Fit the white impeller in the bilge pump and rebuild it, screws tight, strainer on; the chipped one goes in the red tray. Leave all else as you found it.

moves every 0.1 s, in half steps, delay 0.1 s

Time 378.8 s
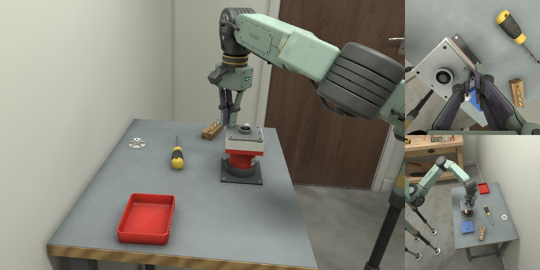C525 R524584452500600500415500553008e562534371

R500500500500474500500
R500500500
R500500500500508500500
R498498502500550500500
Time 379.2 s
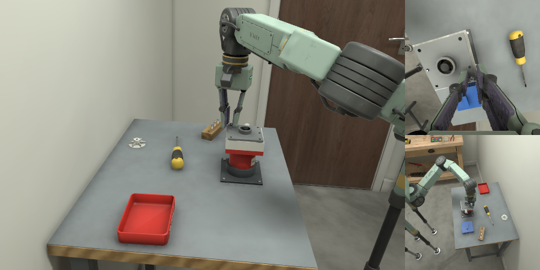C525 R524584452500600500406500534015e563533371

R496498504500594500500
R496498504500616500500
R496500504500616500500
R498500506500620500500
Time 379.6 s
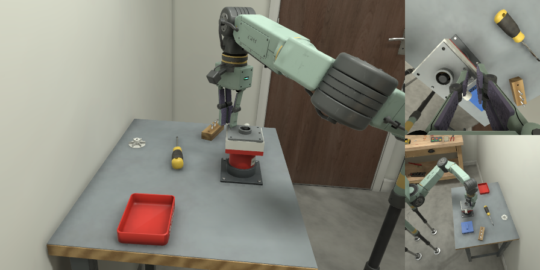C525 R523583453500600500448500585015e559540372

R498500508498622500500e490512508
R500500506498618500500e494506506
R502500506500618500500e500494504
R504502506500616498500
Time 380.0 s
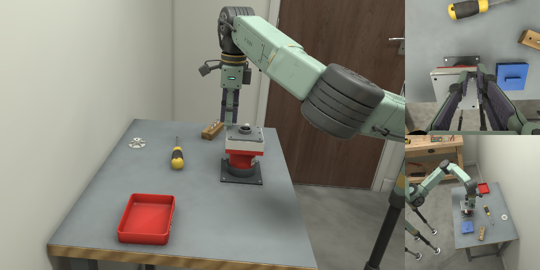C525 R523584454500600500533501594015e558542373

R504500506500620500500e496506504
R504502504500620500500e500500500
R506502502500622500500
R508500500500620498500e502494500
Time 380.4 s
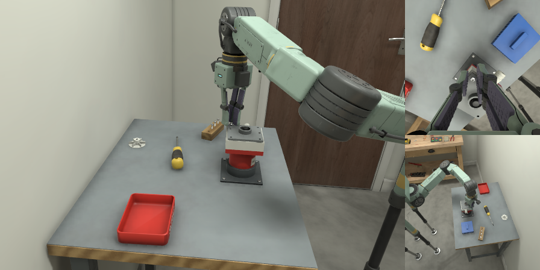C525 R524584455499600500594501534015e557543374

R506498500500618498500e502496500
R506496498500618500500e504492498
R506500498500620500500e502500496
R504500496498618500500e506492494
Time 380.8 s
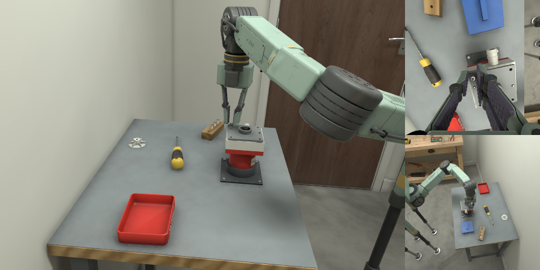C525 R525583455500600500586500450015e558542373

R504500494500620500500e504500494
R502500494500620500500e504502492
R502500494500618498500e502500496
R500500494498622498500e504496496
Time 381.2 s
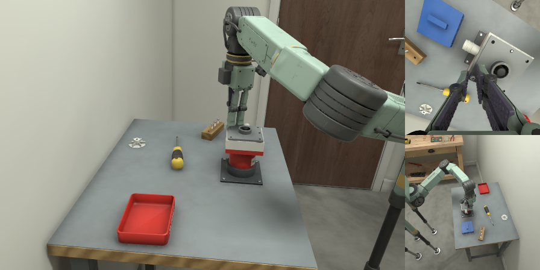C525 R526584454499600500517500401015e559542372

R500500494498614500500e504496496
R498502496500572500500
R500504498500528500500
R500504500
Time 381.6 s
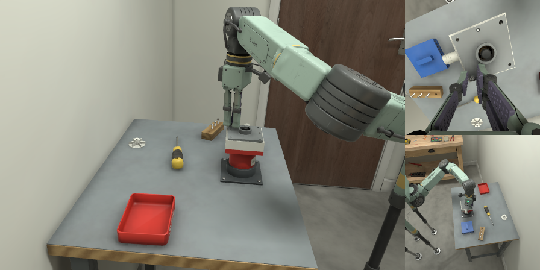C525 R526584453500600500455500411015e559542371

R500502500500500500493
hold
hold
hold
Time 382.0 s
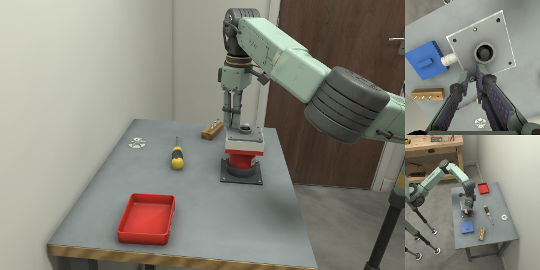C525 R526584453500600500453500412009e559542371

R500500500500498500497
hold
hold
R500500502500452500500
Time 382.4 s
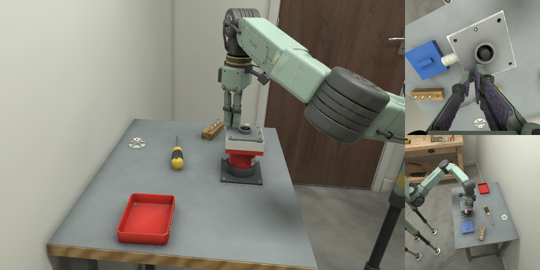C525 R526584453500600500454500411008e559542371

R500500504500402500500e514460502
R500500506500380500500
R498500506500380502500e514462506
R498500506500380502500e504486506
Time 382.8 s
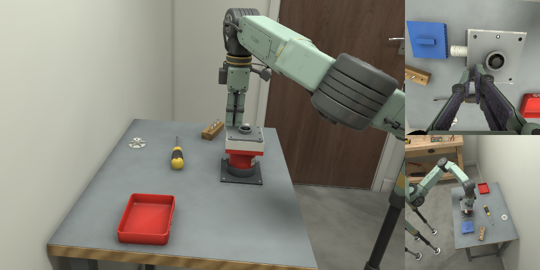C525 R526584454500600500508500400008e561536372

R496500506500382502500e498494508
R494500506500380500500e496500506
R494500504502380500500e498498504
R492500502502378502500e498504500
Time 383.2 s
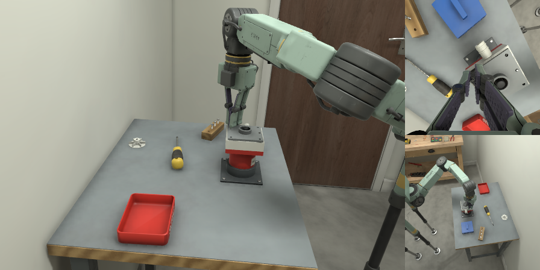C525 R526584455500600499582499442008e561534373

R492498502500380502500e500500500
R492498500500382502500e498504502
R492498500500380502500e500498500
R492498498502380502500e500502498
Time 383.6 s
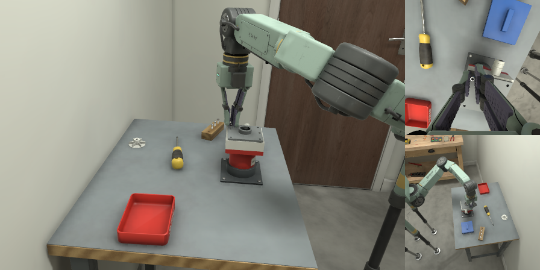C525 R524584455500600499596500527008e561534374

R494498496500382502500e502500496
R494498496500380502500e502502496
R496498494500380502500e504496496
R496498494500382502500e502502494
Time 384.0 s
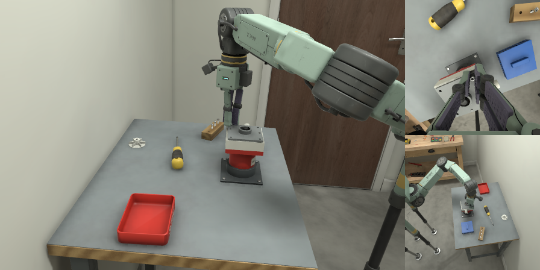C525 R523584454501600500530500595008e561534373

R498498494500382502500e504498496
R500498494500378502500e504502494
R500498494500380502500e504496496
R502498496500382502500e502500496
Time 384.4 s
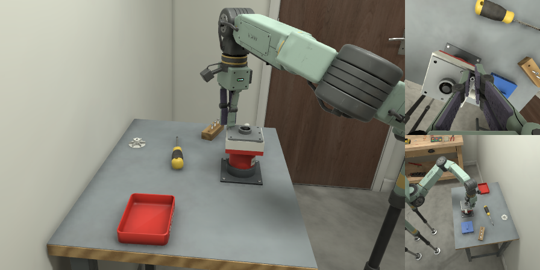C525 R523584453500600500455500589008e562534372

R502498496498388502507
R502498498500428502500
hold
R500502500500496500500
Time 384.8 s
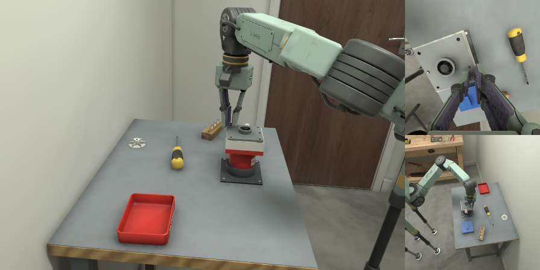C525 R524584452500600500407500536014e563532372

R498500500500508500500
R498498500500550500500e488524500
R496496502500594500500
R496498504498614498500
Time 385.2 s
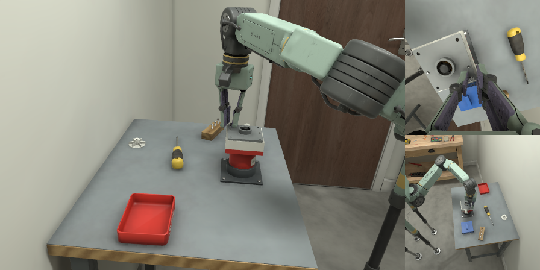C525 R524584452499600500412499548015e563533371

R496500506498620500500
R498500506500622500500
R498500508500620498500e490516506
R500500508498620498500e492508508
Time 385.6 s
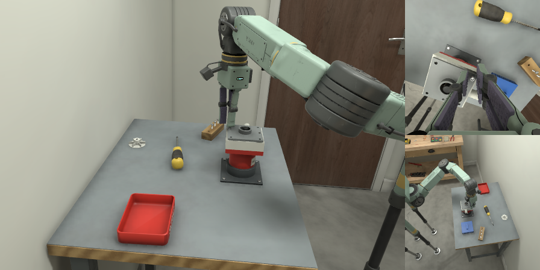C525 R523583454500600500491500600015e558542373

R502500506500618500500e498498504
R504500504500618500500e500498502
R504500504500618500500
R504502504500618500500e498500504
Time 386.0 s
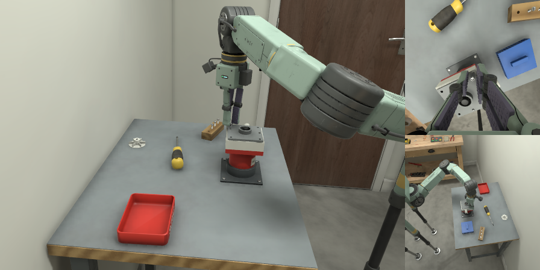C525 R523583455500600500562501578015e558541374

R506504504500620500500
R508500502500622500500e504492498
R506498500500618498500e502496498
R506496498498620498500e502496498
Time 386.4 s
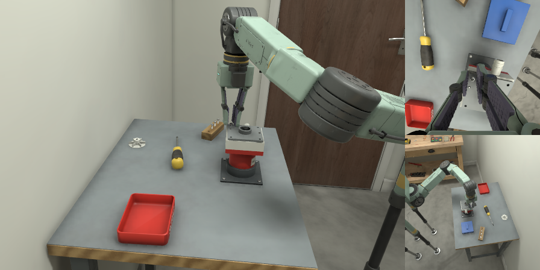C525 R525584455499600500600501491015e558542373

R506500498500620500500e502500496
R504500496500618500500e506496494
R504500494500616500500e506496494
R502500492498620498500e500506496
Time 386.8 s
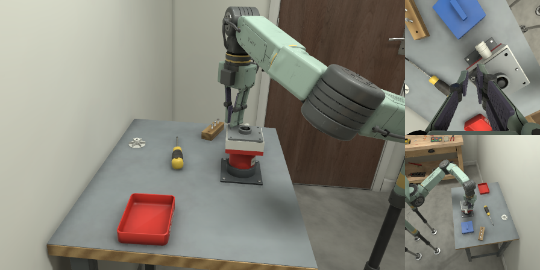C525 R526583455499600500557500418015e558542372

R502500494498620498500e502500496
R500500494500620500500e502502496
R498500494500610500500e506494494
R498502496500570500500e506490496
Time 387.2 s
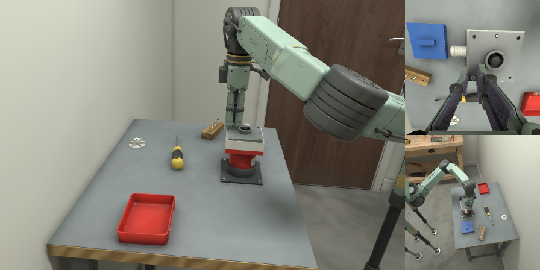C525 R526583453499600500472500404015e559542371

R500504498500526500500
R502504500
R500502500500500500493
hold
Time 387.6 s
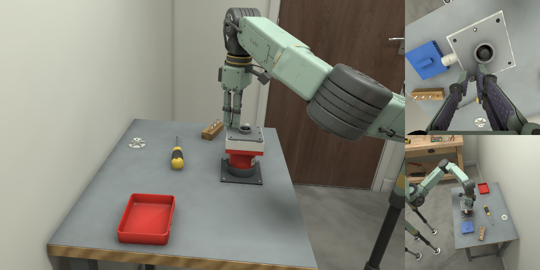C525 R526584453499600500453500412015e559541371

hold
hold
R500500500500500500497
hold
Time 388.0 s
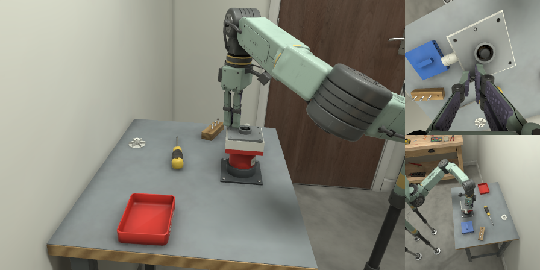C525 R526584453499600500453500412008e559541371

hold
hold
R500500502500450500500
R500500504500402500500
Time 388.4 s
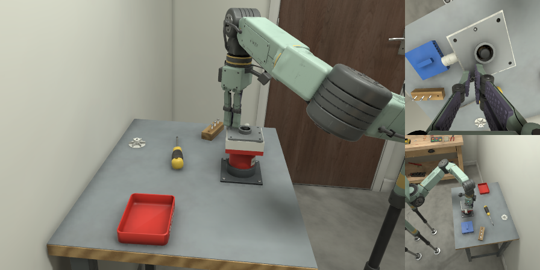C525 R526584453499600500456500410008e560540371

R500500506500380500500
R498500506500380500500e508472506
R498500506500380500500e504484506
R496500506500382502500e498498504
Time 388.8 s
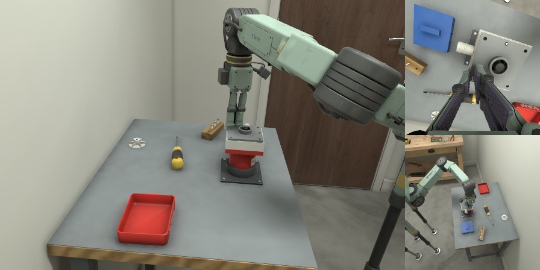C525 R526584454500600499541499409008e562534372

R496500504500382502500e498498504
R494500504502380502500e498500504
R494500502502380502500e500498504
R492500502500380502500e498502502
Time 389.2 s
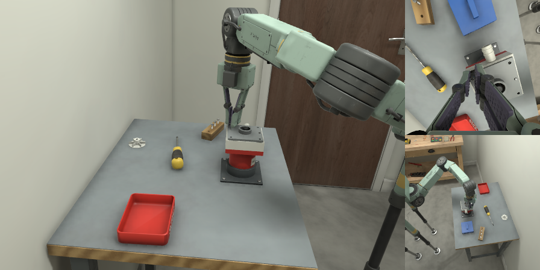C525 R525584455500600500596500473008e561534373

R492500500500382500500e498498504
R492500500502382502500e498502500
R494498498500382502500e502500498
R494498496500382502500e500502498
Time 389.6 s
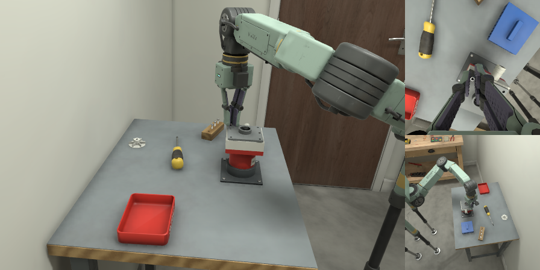C525 R524584455500600499588500548008e561534374

R494498496500380502500e502498498
R496498494500380502500e502502496
R498498494500380502500e504498496
R498498494500382502500e504500494
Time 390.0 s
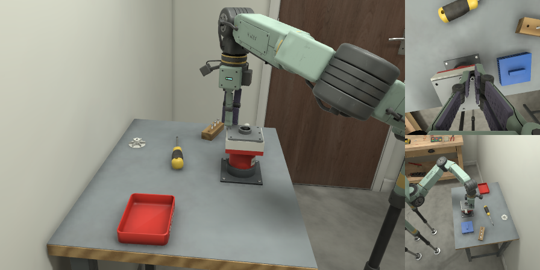C525 R523584454500600500508500600008e561534373

R500498494500382502500e504496496
R502498494500378502500e504500494
R502498496500380502500e504496496
R502498496500390502507
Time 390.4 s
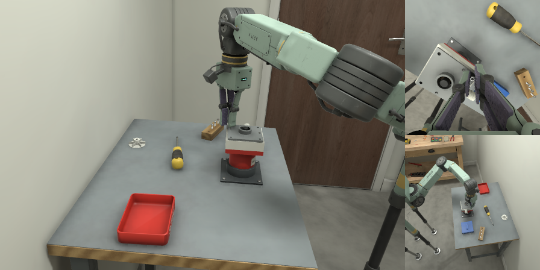C525 R524584453500600500429500570008e562534372

R502498498500428502500
hold
hold
R500500500500508500500
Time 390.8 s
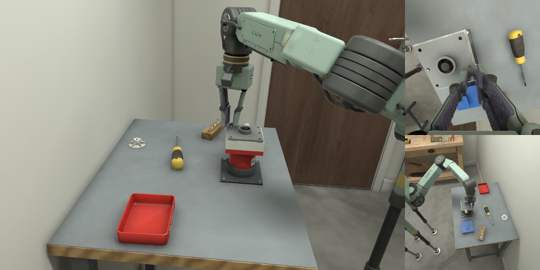C525 R524584452499600500406500534015e564531372

R498498500500548500500
R496498502500592500500e480538502
R494500504498616498500
R496500506498620498500
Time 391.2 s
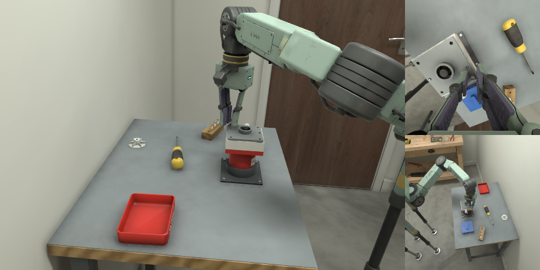C525 R524583452499600500423499564015e562535371

R498500506500620500500
R500500506500618500500e490518506
R500500506500620500500e494506506
R500500506500620500500
